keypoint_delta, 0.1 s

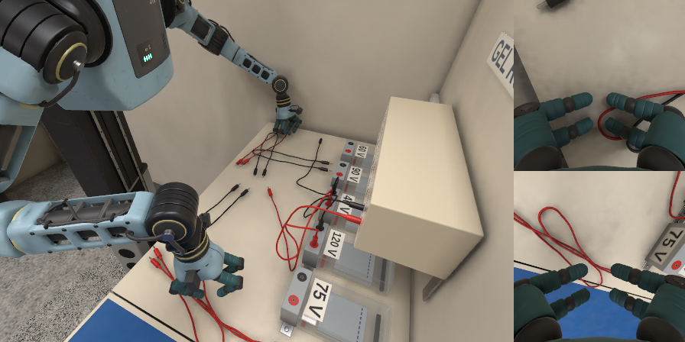R -92 493 245, 14 99 -1, 99 -14 0, 25, tips 19 -20 109, 19 20 109, -19 20 109, -19 -20 109. L 133 581 970, 20 96 -21, -73 0 -68, 15, tips 19 15 109, 19 -15 109, -19 -15 108, -19 15 108. Base. Camera 580, -1 63 78, 100 2 0

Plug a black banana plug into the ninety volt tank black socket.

R500500500496500500505499500t500499500i500500500m500500500r500500500 L501503500504499504496499496t500495500i500505500m500504501r500496501 B500500500
